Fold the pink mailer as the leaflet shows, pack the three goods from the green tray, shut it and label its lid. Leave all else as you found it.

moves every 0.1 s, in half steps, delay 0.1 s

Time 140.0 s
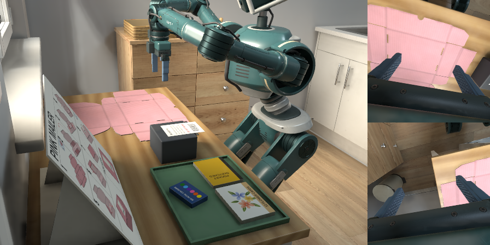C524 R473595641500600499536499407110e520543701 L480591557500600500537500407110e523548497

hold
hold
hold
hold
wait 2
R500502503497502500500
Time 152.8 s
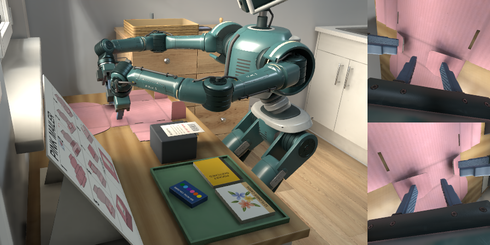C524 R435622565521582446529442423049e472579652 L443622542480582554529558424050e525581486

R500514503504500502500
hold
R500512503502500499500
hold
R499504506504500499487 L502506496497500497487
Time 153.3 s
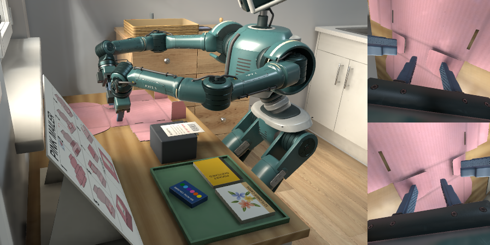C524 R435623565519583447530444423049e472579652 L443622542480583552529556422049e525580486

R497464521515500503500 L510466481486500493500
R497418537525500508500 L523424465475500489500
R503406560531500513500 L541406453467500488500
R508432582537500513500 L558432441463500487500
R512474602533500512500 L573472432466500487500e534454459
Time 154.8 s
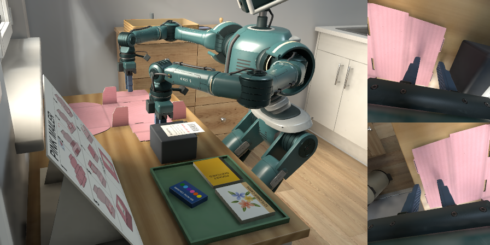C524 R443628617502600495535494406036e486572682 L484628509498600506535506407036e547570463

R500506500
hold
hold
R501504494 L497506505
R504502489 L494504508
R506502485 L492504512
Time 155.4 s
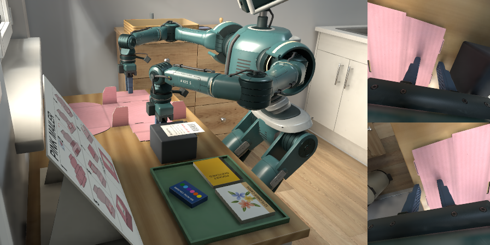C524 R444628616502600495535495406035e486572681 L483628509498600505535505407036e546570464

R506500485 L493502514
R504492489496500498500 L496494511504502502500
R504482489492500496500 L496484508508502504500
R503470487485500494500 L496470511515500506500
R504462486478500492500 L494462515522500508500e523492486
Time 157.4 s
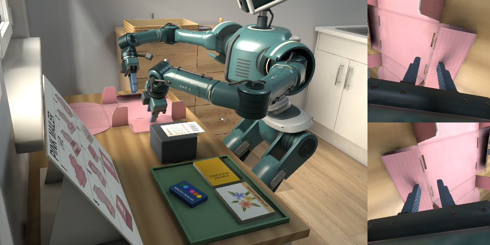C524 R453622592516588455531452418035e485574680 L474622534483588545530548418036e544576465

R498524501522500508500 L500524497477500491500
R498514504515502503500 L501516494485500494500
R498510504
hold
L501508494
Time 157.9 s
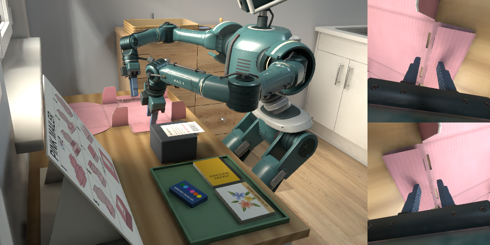C524 R453624591513593465532462413035e483573677 L474624534487592536532538413035e540574468

hold
hold
hold
R498504507503500500515 L501504492496500498515
R495502509506500501500 L501500489495500497500
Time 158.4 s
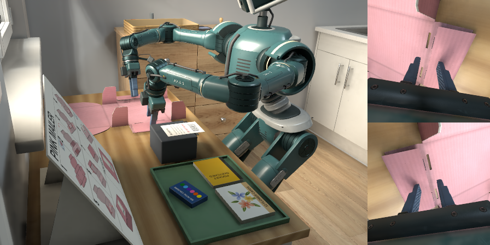C524 R453624592512593465532463413042e483573677 L474624534487593535532537413045e540574468

R493500519513500503500 L503500479488498495500
R489502527521500506500 L509504470481498493500
R487508537522500508500 L514508460477500491500
R486510540521500506500 L515512459478502492500e498482501
R490516529517500504500 L510516471484500493500e500486503
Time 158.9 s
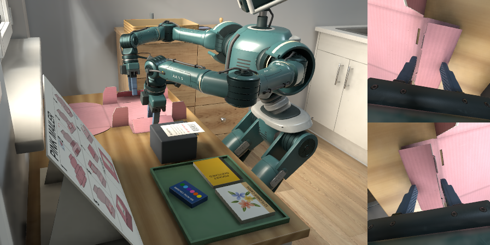C524 R450625599508598480534479408050e482570676 L476625526493598520534521408050e540570469

R495516512512500505500e495496491 L504518489489500496500
R502512496e494498489 L499512506
R503500487 L496502514
R507502484 L494502515
R504500483 L494500518
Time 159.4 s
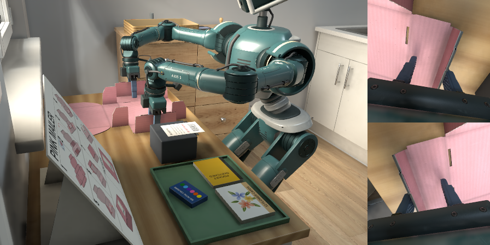C524 R450627599505599486534485407051e481570675 L477627526495599514535515407052e538569470

R506494482496500498500 L493494519
R507488484492498496500 L494488518510502502500
R507478484478498492500 L494478518523502509500
R506468482464498488500 L495468519536502515500
R507464481457498486500 L495462522541500515500
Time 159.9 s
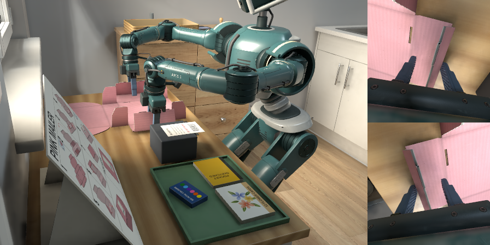C524 R450623599509597477533475409052e483571677 L476624526491597523534525409053e541570468

R509462477457500486500 L495460525544500515500
R511462473457500486500 L493460529544502515500
R511462470459498485500 L491462533541502515500
R511468470459498485500 L490468535541502515497
R511474470460500486500 L490474535541502515500
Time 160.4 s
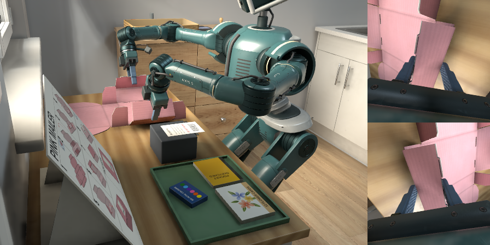C524 R451613595520582447529443423052e487573684 L475612530480582553529557423052e549575462

R511480470467500488500 L491482533533500512500
R510486471477500491500 L490488532524500506500
R510492474 L491494530514502504500
R506498482 L494500521
R496500511503498500500 L505504491499500498500
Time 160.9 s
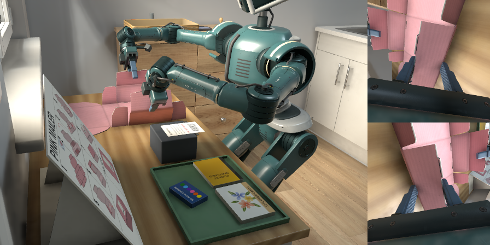C524 R453608590524572435525430433051e488575684 L473607535476572565525570433051e550579461

R486500540510500502500e506488511 L516504463492500496500e523486486
R483490548518500506500e509482508 L519492451482500494500
R485480544526500510500e499478498 L517478455474500490500
R490472529530500511500e490474488 L509470470470500489500
R497466513533500512500e485464479 L503464487467500488500
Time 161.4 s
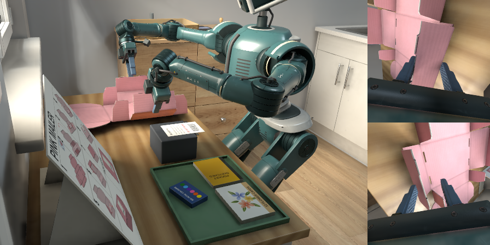C524 R449605600519584449529446421050e488571685 L477605525481584551529555421051e552570460

R501464502533500512500 L502464499464500488500
R500466497533500512500 L500464503467498488500
R500476497521500506500 L500476503481498493500
L500492500493500498500
hold
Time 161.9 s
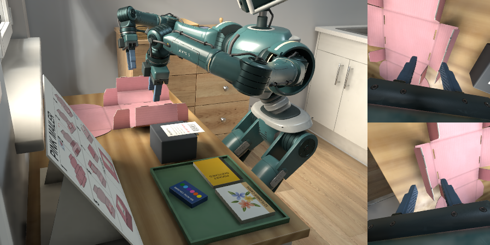C524 R449598600512594468533466412050e484564678 L477598525488594532533534412049e544561466

L498500501
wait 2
R502502499
L501502502
hold
L500502500
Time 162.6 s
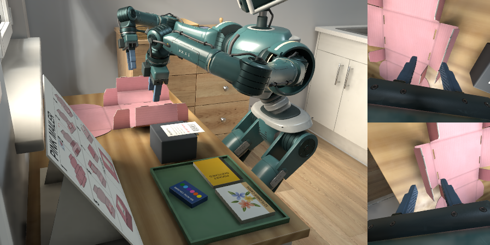C524 R450598600512594468533466412050e484564678 L477598525488594532533534412049e544562466

hold
hold
R534508503505500503460 L497502513501468489523
R568514506512500508460 L496504527501434479500
R582516508515502508460 L496504532500420474500e479474522
R579516507516502507462 L496506529501420473500e479470525
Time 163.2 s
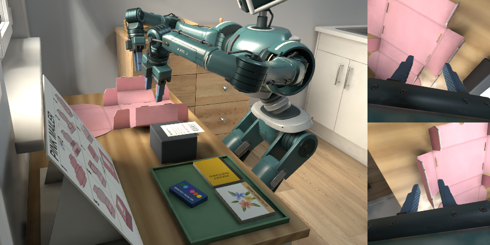C524 R461600601507596474534473410029e487564682 L476599530488595528566528431072e541559469

R580520506516500507500 L494510531501418473500e478476526
R581520503516500507500 L494514534501418476500
R577524499515500506500 L493528532499420477500
R575528493515500506500 L490544532501422479500
R571534485518500506500 L488558533499422480500
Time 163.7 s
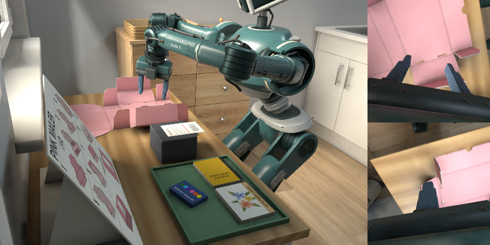C524 R481606601500599488534489407000e487563682 L474605538492597521599509495072e535555476

R566538482518500506500 L490568532496426483500e470506533
R547542482514500504500e470490455 L492574522497448487500e476512525
R530544486508500501500 L495574512498472494500
R511546488 L497568505500488497500
R499546493502500499500 L500564503
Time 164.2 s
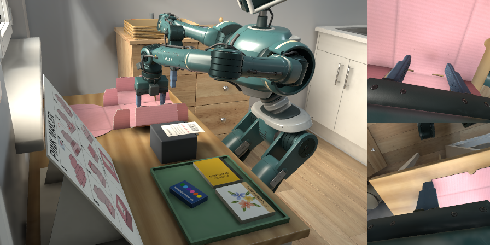C524 R492617597497600499535500406000e481562673 L472623543495599516594499535072e528560482

R495530497 L500552500501500502500
L500538500
L503534500
R497502500500500500500
L503534500
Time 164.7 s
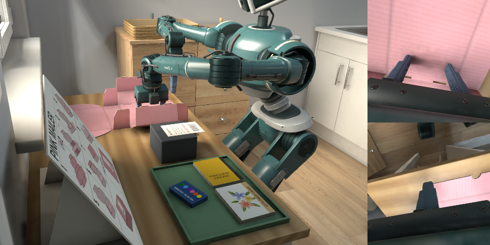C524 R492621597497600499535500406000e480564672 L472628543494598517594500535072e528563481

hold
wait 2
R494500499
R493498498
hold
hold
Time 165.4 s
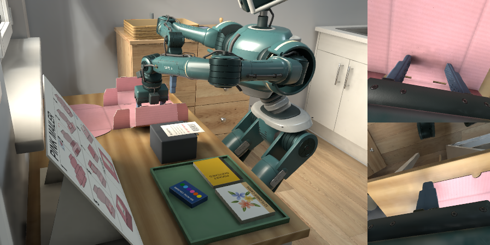C524 R492621597497600499535500406000e480564672 L472628543494598517594500535072e528563481

hold
R489502496
R481498495
R476486494
R474472490
R466464487
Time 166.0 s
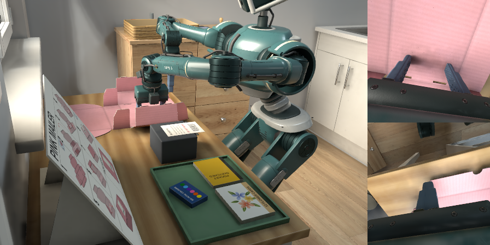C524 R488618596497600499535500406000e480563671 L472628543493598517594500535072e528563481

R458466483
R449472482
R446480482
R442488480
R442498480e493492482
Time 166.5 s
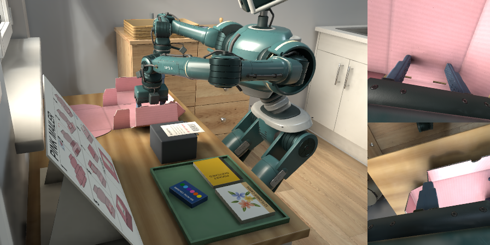C524 R477610591497600499535500406000e478561667 L472628543493598517593500536072e528563481

R444508479498500501500
R447514477
R451522478
R459522482
R478494492
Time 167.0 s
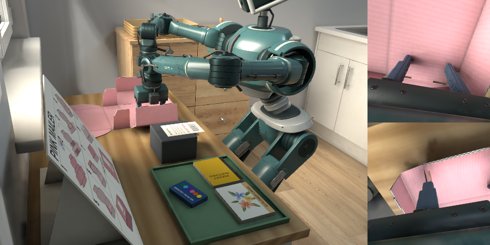C524 R465613586497600499535500406000e476562662 L472628543493598517593500536072e528563481

R487464497
R465460490498500507500
R435476478496500511500
R409490469495500512500e490492466
R401498465494500515500e489494462
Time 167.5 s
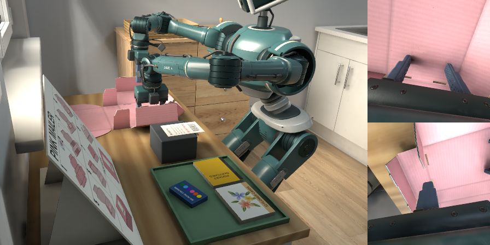C524 R453606582491600497535500406000e475559657 L472628543493598517593500536072e528563481

R398498465494500515500e490496459
R397500466494500515500
R398506468496500514500
R399516467496500514500
R412534469
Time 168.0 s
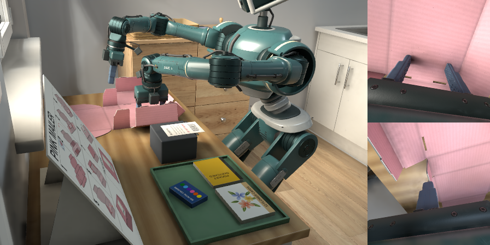C524 R427606573479597492535500406000e472560645 L472628543493598517593500536072e528563481

R430552475
R463564487
R490564498e497524500
R501544502e499512508
hold
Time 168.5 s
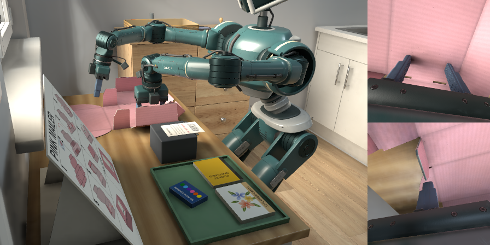C524 R418620570477597492535500406000e471566639 L472628543493598517593500536072e528563481

hold
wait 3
R497506500
hold
hold
hold
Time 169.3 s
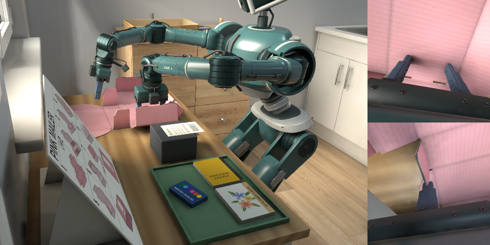C524 R418620570477597492535500406000e471566639 L472628543493598517593500536072e528563481

R511504504
R525502508
R528488508
R522474508
R529470510
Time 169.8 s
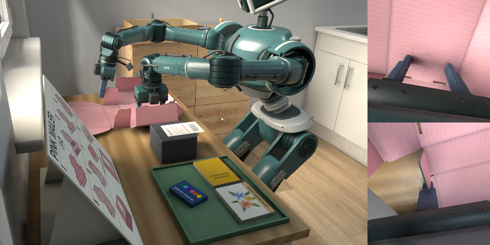C524 R423617572477597492535500406000e471565644 L472628543493598517593500535072e528563481

R533470512
R541474512
R546480514
R548488514500500500500
R551496515e510488534
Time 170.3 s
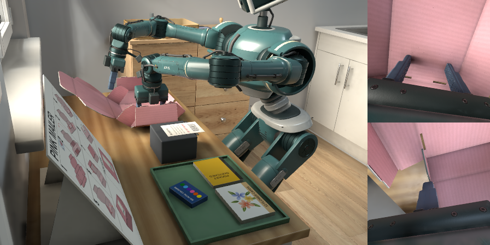C524 R434611576475596491534500406000e473562652 L472628543494598517594500534072e528563481

R551504512500500503500
R549512509498500504500
R542520510498500504500
R532526507500500503500
R521540503
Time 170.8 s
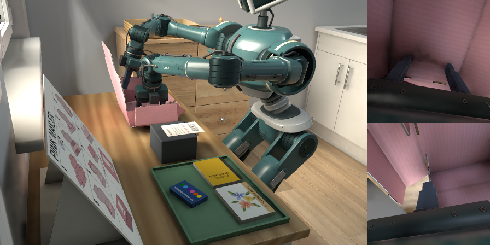C524 R446612579470595489534500406000e475562659 L472628543494598517594500534072e528563481

R510552502
R498546501
R498544501
hold
hold
L502512499
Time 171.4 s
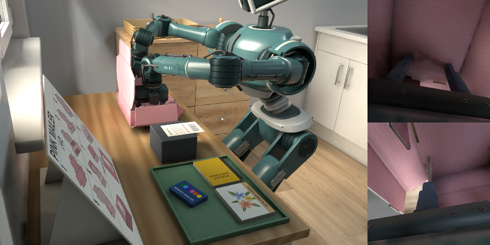C524 R447614578469594488534499406000e475563660 L472628543493598517594500534072e528563481

L504490499497498500500
L521464506492498506500e510462497
L532442510486498514500e516442497
L533452509485498513500e516446500
L525472505489498509500
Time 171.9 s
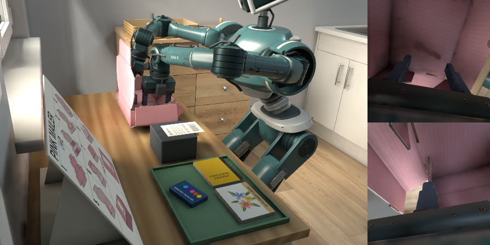C524 R447614578469594488534499406000e475563660 L478618545486599509593510535072e531554481

L521480503491500508500e512452508
L522482508492502506500e520410527
L525482508491500508500e535356562
L533482499488500510500e558332595
L541480490483500514500e578336622
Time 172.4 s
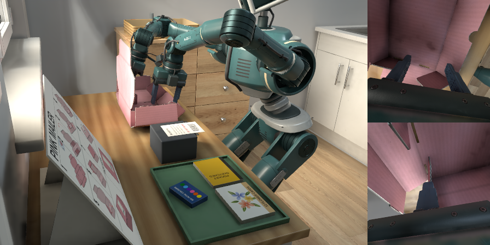C524 R447614578469594488534499406000e475563660 L486613546478598500592521533072e539526493

L541484477480506514500e578382607
L527494464479516512500e556438558
L502498462487514503500e521486501
L469494469500502487500e487522462
L448494475511492475500e465546448
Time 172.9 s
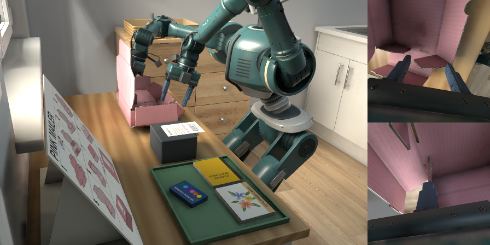C524 R447614578469594488534499406000e475563660 L490610539472596490593529524072e549512504

L444500476514488473500
L445508478511488475500
L443516482509490480500
L450522487507494481500
L457526489506498482500
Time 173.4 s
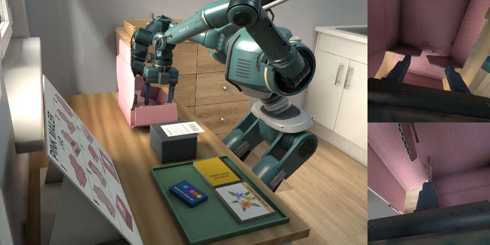C524 R447614578469594488534499406000e475563660 L476612533496600499594504535073e537525497

L468530493505500488500
L482532497
L493530501
hold
L497526500499500498500
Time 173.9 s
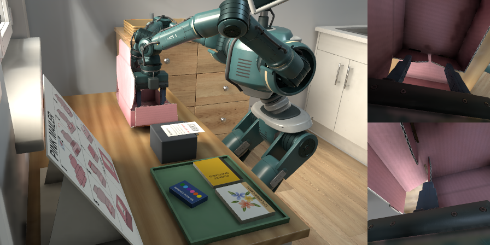C524 R447614578469594488534499406000e475563660 L474614533500600500594500535071e533530496

hold
hold
R496512501503498495540
R495482504504498492540e502484499
R504448515497498481540e509474514
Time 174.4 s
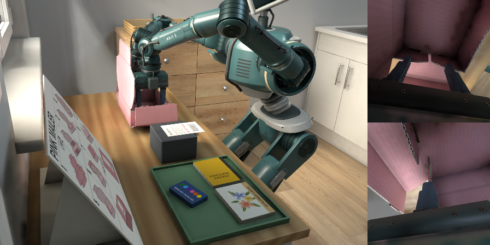C524 R447613579471595489535499406007e475562660 L474614533500600500594500535072e533530497

R514426530491498471538
R512440558489496465500
R501462577489496465500
R484486594491496471500
R474508600495498475500
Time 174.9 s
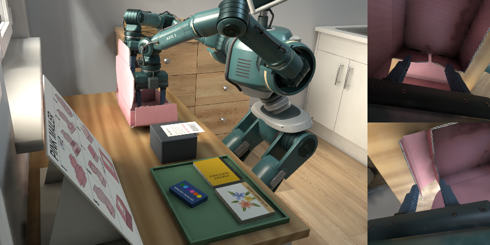C524 R448600595498598481535482408045e481562673 L474614533500600500594501535072e533530497

R472540585499498483500
R477570560502500490500
R487596529e511526519
R496602501502500499500
R505570481496500498500
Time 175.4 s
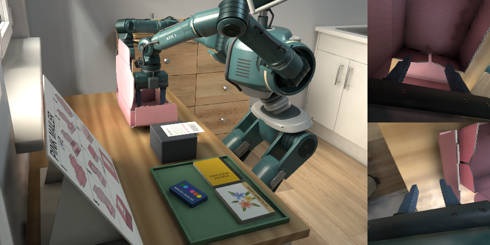C524 R444617609507598481534479408045e485569680 L474614533500600500594501535072e533530497

R509526467492500496500
R510494458479500494500
R510486458467500488500
R511488457460500486500
R511490454459500485500
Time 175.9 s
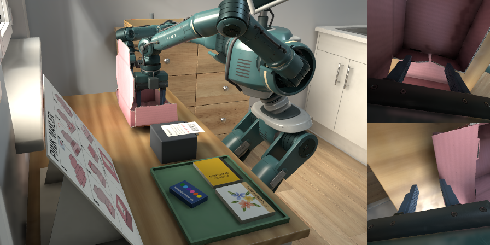C524 R448618599514591460531457415045e486572681 L473614533499600499594501535071e533530497

R511490454463500487500
R511492454467502488500
R511490454474502490500
R511488454481500493500
R513486456495500497500e490490488
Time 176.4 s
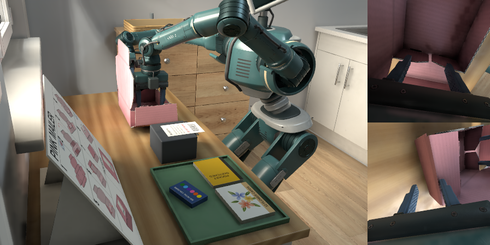C524 R452614588523575437526433430045e486577682 L473614533499600499594501535071e533530497

R512490459508500504500e482484476
R512496464519500510500e478480474
R508508472526500515500e480480470
R503514482528502521500e484478474
R501516489530502524500e484472472
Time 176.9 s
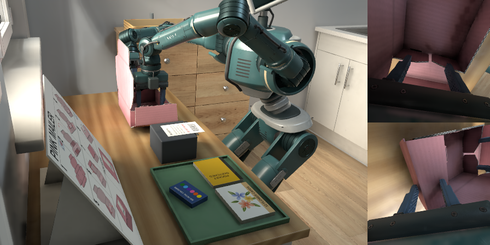C524 R455613580513586450532449420046e481571675 L473614533499600499594501535071e533530497

R501518494532504526500
R499520496532504526500
R499520498530506524500
R497518500530506524500
R497518500529506525500
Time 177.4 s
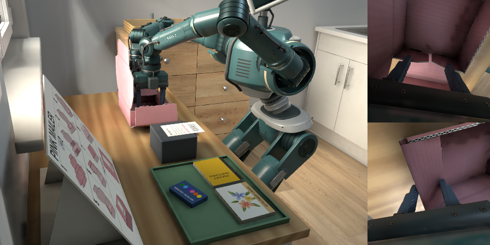C524 R455617580489597476537482409046e477565667 L473614533499600499594501535071e533530497

R494516499526506525500
R496512501516506516500
L500526500
R496508501
hold
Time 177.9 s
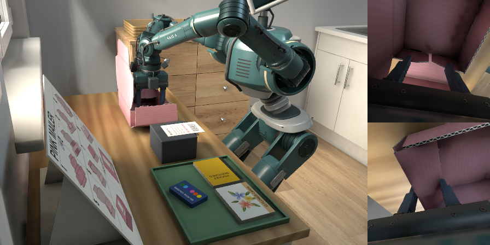C524 R455618579476596488535496406046e476562662 L473614533499600499594501535071e533530497

R493508501501500502463
R481512505500502513500
R468516508499502527500
R471518511496502532500
R479516509493502532500
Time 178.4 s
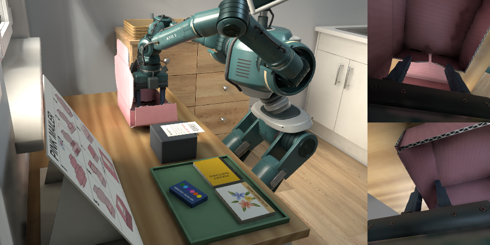C524 R452620580462591485535500406021e476563664 L473614533499600500594501535072e533530497

R484518508490502529500e508506519
R487524506492502528500e506510516
R487530506495504528500
R487536506495504525500
R488546507499504514495
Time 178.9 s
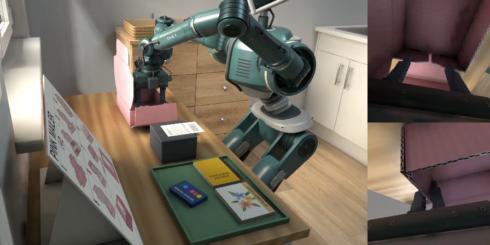C524 R451620581440576477535499406011e478566668 L473614533499600500594501535072e533530497

R489556509
R492560509503502497500
R493566511505504496500
R493562511
hold
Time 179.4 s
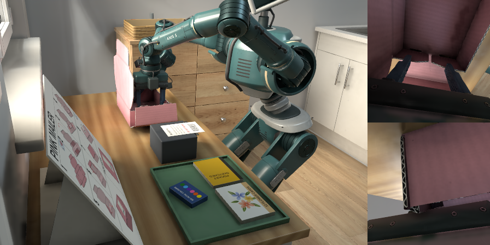C524 R450624581437574475536499407010e478569669 L473614533498600500594501535072e533530497

hold
hold
R492532512
R492514512
R492510512
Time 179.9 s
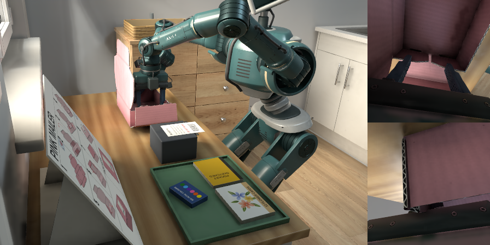C524 R450625581439576476536500407009e478569669 L473614533499600500594501535072e533530497

hold
R491516510
R491526510
R489538512
R489550512e497516497
R489552512
